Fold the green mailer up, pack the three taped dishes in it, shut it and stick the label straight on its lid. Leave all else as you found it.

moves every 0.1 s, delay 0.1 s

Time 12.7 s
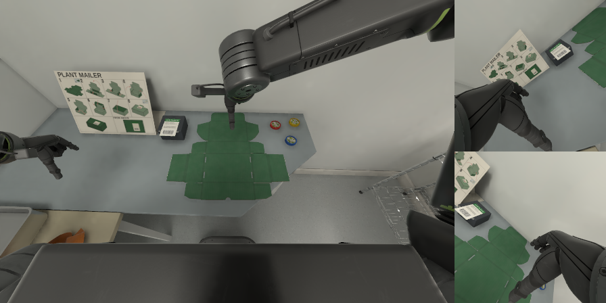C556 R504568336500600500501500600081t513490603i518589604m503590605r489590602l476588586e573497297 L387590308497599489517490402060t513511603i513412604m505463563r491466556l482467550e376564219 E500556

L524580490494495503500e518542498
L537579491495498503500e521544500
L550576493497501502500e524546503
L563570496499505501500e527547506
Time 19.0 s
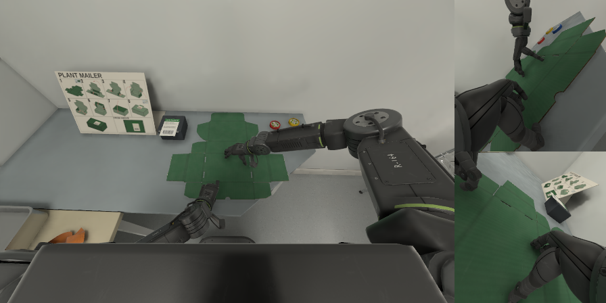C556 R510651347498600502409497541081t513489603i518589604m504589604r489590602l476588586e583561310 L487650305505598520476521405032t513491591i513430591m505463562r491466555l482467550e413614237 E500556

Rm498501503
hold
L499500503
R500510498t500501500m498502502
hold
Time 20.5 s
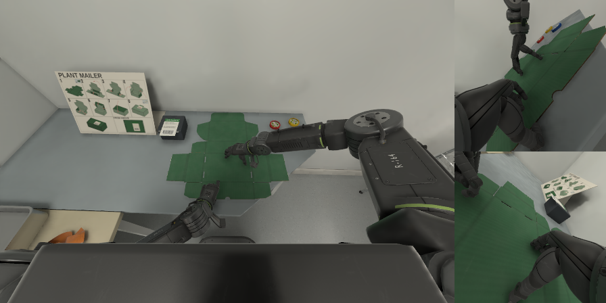C556 R510651347497600502409497541081t513489603i518589604m504589605r489590602l476588586e583561310 L488653306505598521476521405032t512491591i513430591m505463562r491466555l482467550e414614238 E500556

L499487508503500499500
L499477507505501498500
Rm498504501 L499469509506500498500
L499466513506500498500
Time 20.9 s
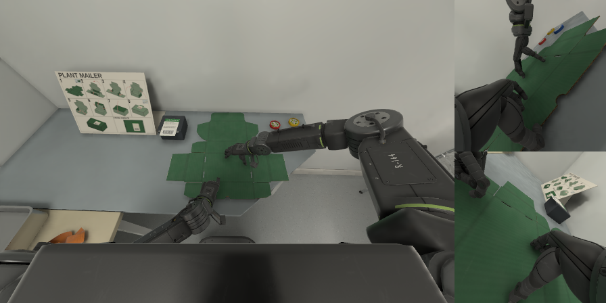C556 R510651347497600502409497541081t513489603i518589604m503589605r489590602l476588586e583561310 L488648309506597524476525406032t513491591i513430591m505463562r491466555l482467550e414614238 E500556

L499466516506500499500e498499512
L500472507504500499500
L499483495
L500506482
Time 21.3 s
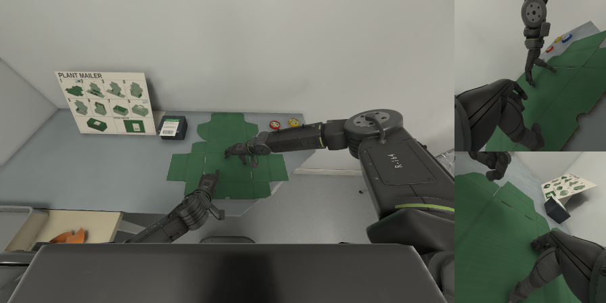C556 R510651347497600502409497541081t513489603i518589604m503589605r489590602l476588586e583561310 L488639312507595529477530408032t513491591i513430591m505463562r491466555l482467550e414614241 E500556

L499528476
L499541482
Rt501502500 L499544491
L500532503502500499500e501500497
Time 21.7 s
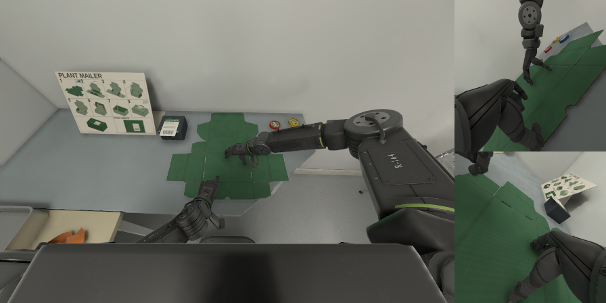C556 R510651347497600502409497541081t513489603i518589604m503590605r489590602l476588586e583561310 L488644306507595530477531408032t513491591i513430591m505463562r491466555l482467550e413613235 E500556

L499517511504500499500e501501503
Rt501503501 L499502513510500497500
Rt501504501m497504500 L498491509516501496500
L498485506520501495500
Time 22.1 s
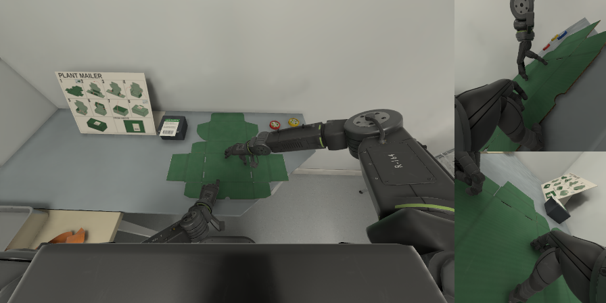C556 R510651347497600502409497541081t513489603i518589604m503590605r489590602l476588586e583561310 L488651308508594534477535409032t513492591i513430591m505463562r491466555l482467550e413613234 E500556

Rt501505501 L499481506522502494500
Rm499502501 L500478509522504494500t499496499
L501476514520506494500
Rt503503500m500500501 L501474523515508495500t499493498
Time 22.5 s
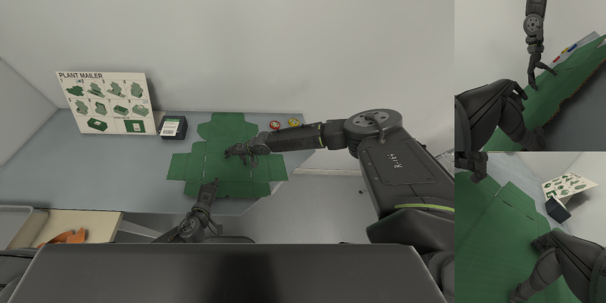C555 R511651347498600502409498541081t511492603i518589604m501592605r489590602l476588586e583561311 L488645310516582555478558421037t514496592i513430591m505463562r491466555l482467550e412611228 E500556

Rt503502500m501500501 L502474533510510497500t499491498
Rm502499501 L503478545504512499500t498490498e485497543
Rt504501500m502498501 L504485554500513501500t498490498e484495558
Rt505501500 L505497560494513503500t498493498e485491569
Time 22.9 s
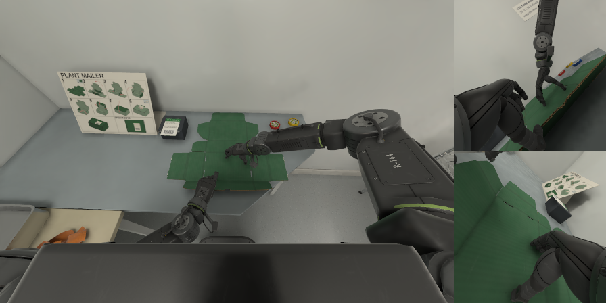C555 R511651348499600502409498541081t511492603i518589604m500592605r489590602l476588586e583562312 L489636315523577560473564428033t513492591i513430591m505463562r491466555l482467550e408610235 E500556

Rm503497502 L505508558489513506500e488486573
Rt504502501m503498502 L505511550486512507500t501504501e491482571
Rm501498502 L503513539484512509500t501504501
Rt500503501 L502519533483511511500t501505501
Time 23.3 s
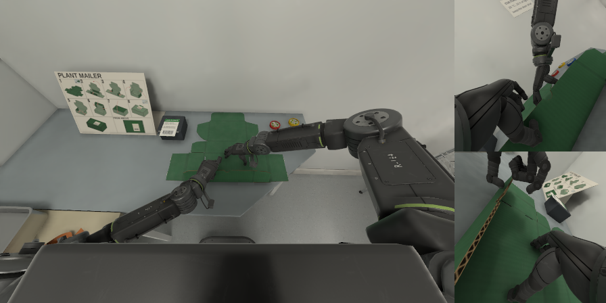C556 R510651347498600502409498541081t516490602i518589604m505591605r489590602l476588586e582561309 L490637331526585546458553427027t512486589i513430591m505463562r491466555l482467550e403605260 E500556

Rt499503501m499497502 L502523529483511511500t501504501
L501519521487508509500t500504501
Rt499503501 L498510510
Rt499503501 L490499493498501501500t498503501
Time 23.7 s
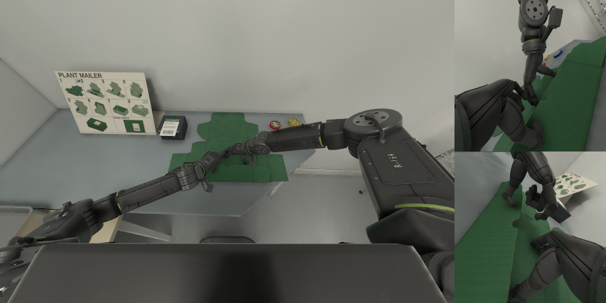C556 R510651347498600502409498541081t515490603i518589604m504591605r489590602l476588586e583561310 L491641338522593531446538425031t514490591i513430591m505463562r491466555l482467550e403599273 E500556

L481489477502499499500
Rt499503501m501496503 L472485462504498497500t496503500
Rt498503500m500496503 L466483453504498497500t497502500
Rt497504500 L461486452502498499500t497500500
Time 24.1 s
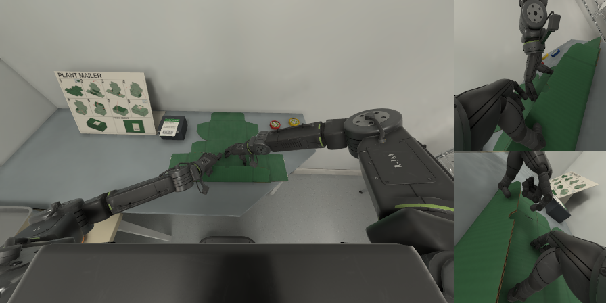C556 R510651347498600502409497541081t515490603i518589604m504591605r489590602l476588586e583561309 L485639330522593530447537424033t513493591i513430591m505463562r491466555l482467550e395596264 E500556

Rm499496502 L456488455499499501500e459464461
Rt497503500 L450490461496499503500t500499500e458452469
Rm500495502 L445491467494500504500t502498499
Rt496503500m500494502 L443493470492500505500
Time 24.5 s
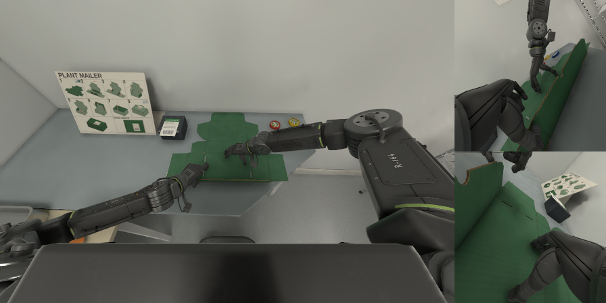C556 R510651347498600502409497541081t514490602i518589604m504591605r489590602l476588586e583561310 L473635318521593531448537423033t511493591i513430591m505463562r491466555l482467550e385588256 E500556

Rt496504501 L443497472491500505500t501499500
L447508474491500506500
L454521478491500506500
Rt496504501 L473532482491500506500
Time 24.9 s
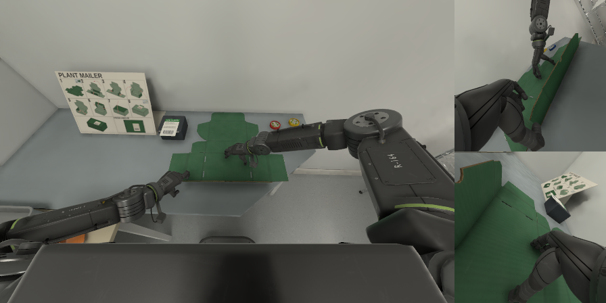C556 R510651347498600502409497541081t514490602i518589604m503590605r489590602l476588586e583561310 L454635307515596522446527420032t513491591i513430591m505463562r491466555l482467550e374566248 E500556

L493537487493500505500
L514530498495500504500
Rm500494503 L527520508497500502500
Rt495504500 L525510511
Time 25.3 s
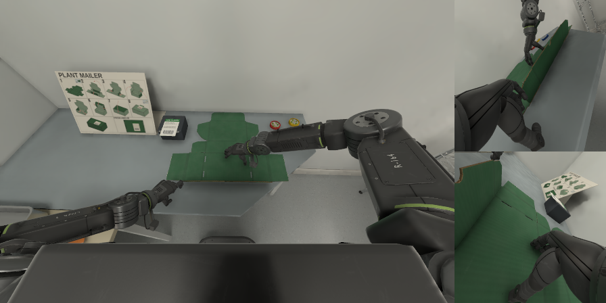C556 R510651347498600502409497541081t514490603i518589604m503590605r489590602l476588586e583561310 L451645304510598515445518419032t513491591i513430591m505463562r491466555l482467550e376572249 E500556

hold
hold
hold
hold
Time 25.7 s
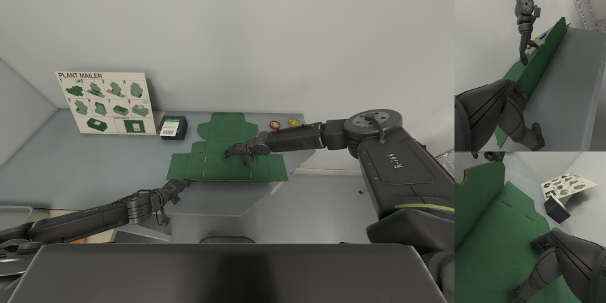C556 R510651347498600502409497541081t513491603i518589604m503591605r489590602l476588586e583561310 L456647306510598514444517419032t513491591i513430591m505463562r491466555l482467550e378577250 E500556

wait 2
Rm499493502 Li499500501
L501501502
Rt497503500
hold
Rm500493502
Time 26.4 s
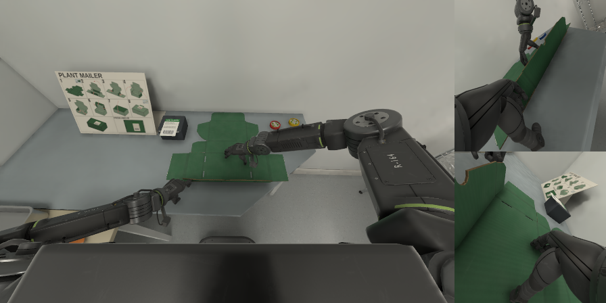C556 R510651347498600502409497541081t512491602i518589604m503590605r489590602l476588586e583561310 L456647306510598514444518419032t513491591i513430592m505463562r491466555l482467550e378577250 E500556

Rt498503501 Li500500499
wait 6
Rt499503500
Rm500493503 Li500499500
hold
Rm500493503
Rt499503501
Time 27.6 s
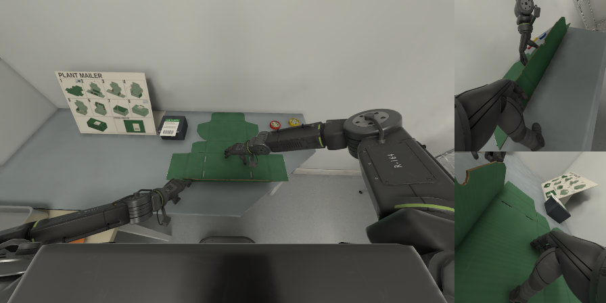C556 R510651347498600502409497541081t512491602i518589604m503590605r489590602l476588586e583561310 L456647306510598514445517419032t513491591i513430591m505463562r491466555l482467550e378577250 E500556

hold
Le502506492
Le504512484
Le507516477
Le509519473
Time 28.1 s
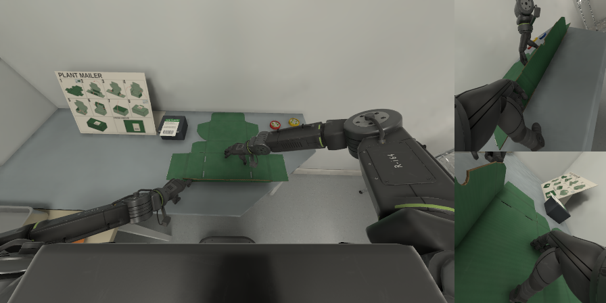C556 R510651347498600502409497541081t512491603i518589604m503590605r489590602l476588586e583561310 L456647306510598514444517419032t513491591i513430591m505463562r491466555l482467550e379580246 E500556

Le511521470
Le514522469
Le514520472
Rt500503500 Li499500500
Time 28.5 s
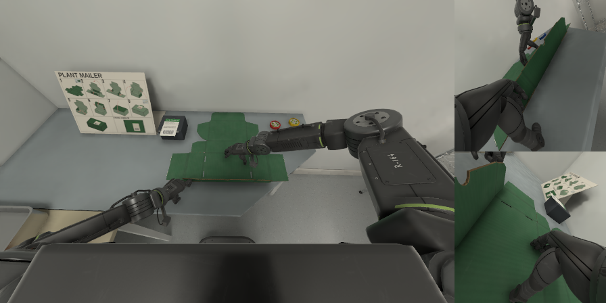C556 R510651347498600502409497541081t512491603i518589604m503590605r489590602l476588586e583561310 L456647306510598514444517419032t513491591i513430591m505463562r491466555l482467550e383586237 E500556

hold
Li500501500
hold
hold
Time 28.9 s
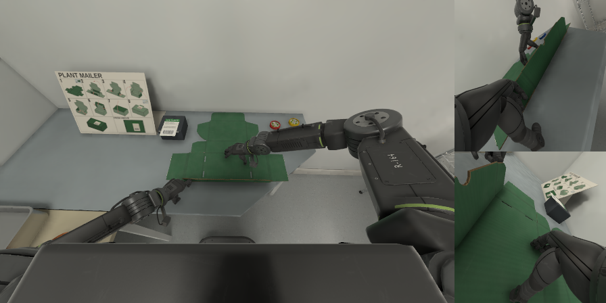C556 R510651347498600502409497541081t513491602i518589604m504590605r489590602l476588586e583561310 L456647306510598514444517419031t513491591i513430591m505463562r491466555l482467550e384588235 E500556

L500500502i500499501
L497498510500503500500t501502502i500498503
Rm499492502 L493496518500506500500t500503503i500497504
L492493526500511500500t500506506i500494506
L493491530500515500500t500503503i500496504
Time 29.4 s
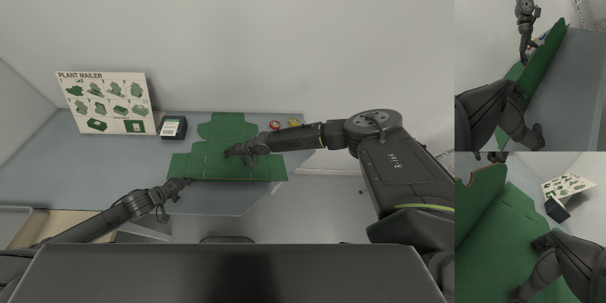C556 R510651347498600502409497541081t512491602i518589604m503590605r489590602l476588586e583561310 L456647308510598514442518420034t513493593i513428594m505463562r491466555l482467550e383586238 E500556

L497491531500519500500t500505506i500491508
Rt501503501m500492502 L501492532500522500500i500494505
L506494531500523500500t500506506i501491504
Rt501503501 L511496529500524500500t500504504i501495502
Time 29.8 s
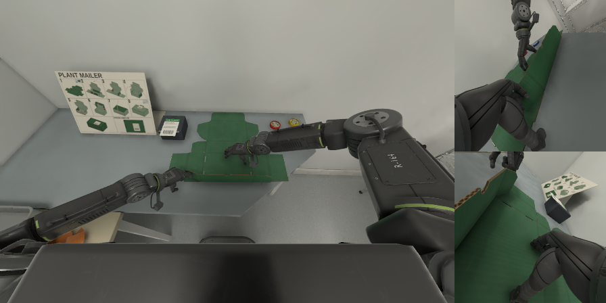C556 R510651347498600502409497541081t512490602i518589604m503590605r489590602l476588586e583561310 L455644318513599511426517435045t513499600i513421604m505463562r491466555l482467550e380579255 E500556

L516498525500524500500t502506503i501497501
L521500520500525500500t501508501i500495499
L525502515499525501500t499507500
L528503510499524503500i499494498
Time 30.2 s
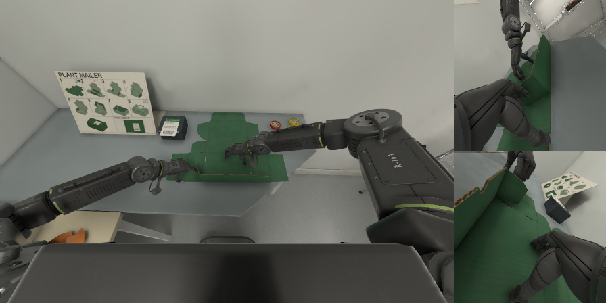C556 R510651347498600502409497541081t513490602i518589604m503589605r489590602l476588586e583561310 L459644325515599508413517454053t514506604i514418606m505463562r491466555l482467550e382579263 E500556

L528504504498524505500
L528506498498524507500
Rm499493503 L526510490498524508500i500499500
L524512484499523507500
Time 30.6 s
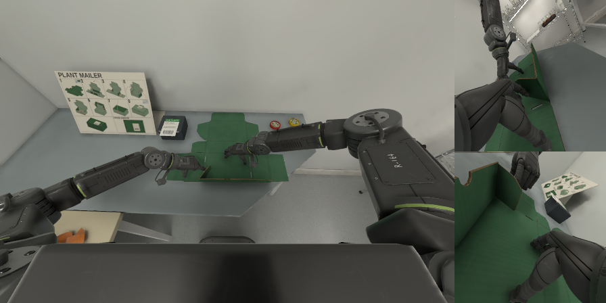C556 R510651347498600502409497541081t513490603i518589604m504590605r489590602l476588586e583561309 L468645326511599502402511481059t512510603i513414604m505463562r491466555l482467550e391584275 E500556

L517510485499516505500i500502501
L508505492t500493501i500506502
L494495508500500499500t500490499i500511495
L480486523500494495500t500487493i500512489
